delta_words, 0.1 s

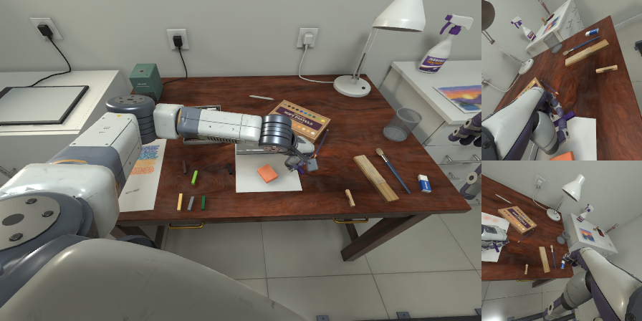R 337 244 196, 0 100 0, 47 0 88, 96, tips 15 -12 123, 21 106 124, 4 106 125, -13 107 122, -28 104 102. L 176 521 392, 3 100 1, -81 3 -59, 0, tips 18 -35 106, 19 -55 108, 6 -44 67, -10 -41 59, -22 -40 54. Base. Camera 1325, 0 78 63, 100 0 0

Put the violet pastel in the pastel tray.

R right 0 L left 61 away 43 ccw 12t501496498i500502499m500500500r500500500l501500500 B500500500
